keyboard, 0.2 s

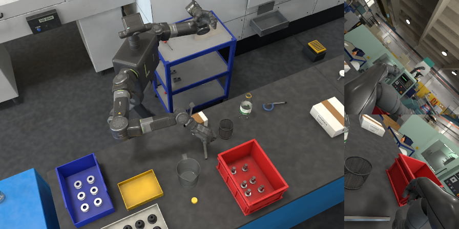R 114 1502 908, 15 99 -6, 93 -16 -34, 18, tips 17 24 106, 17 70 108, 6 44 75, -10 40 66, -21 39 60. L 104 1117 1380, -29 -9 -95, -93 25 25, 96, tips 15 12 123, 21 -106 124, 4 -106 125, -13 -107 122, -28 -104 102. Camera 1641, -4 81 58, 100 5 0

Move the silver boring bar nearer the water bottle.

R> a1 f22 w17 k2 q7 j3
